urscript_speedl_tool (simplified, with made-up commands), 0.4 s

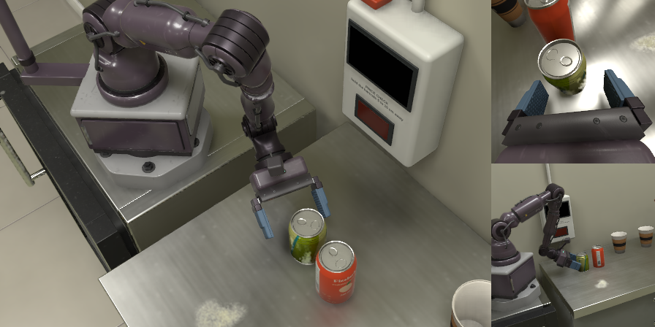R 4 891 557, 30 51 -80, -94 0 -35, 94. Camera 941, -7 79 61, 100 9 0

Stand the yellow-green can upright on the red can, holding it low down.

speedl(in_tool([-0.013, -0.013, 0.075, 0.02, 0.00, -0.01]), a=5)
rq_move(0)
